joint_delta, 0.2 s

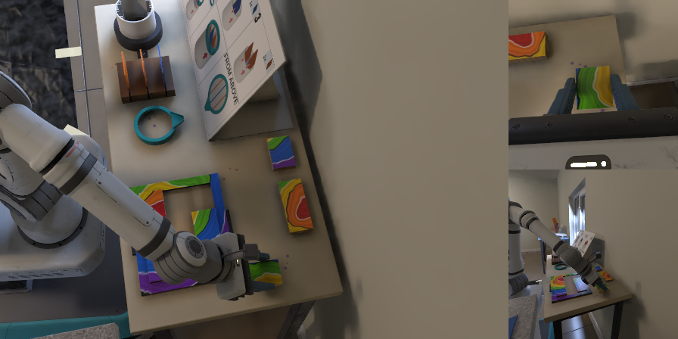R joints 37 5 117 52 35 100, 534 -231 46, 67 5 -74, 9 -100 1, 48. Torso joints 211. Camera 446 -528 1138, 7 42 -90, 100 -8 4

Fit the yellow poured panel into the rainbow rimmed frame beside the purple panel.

R467429567555400549490
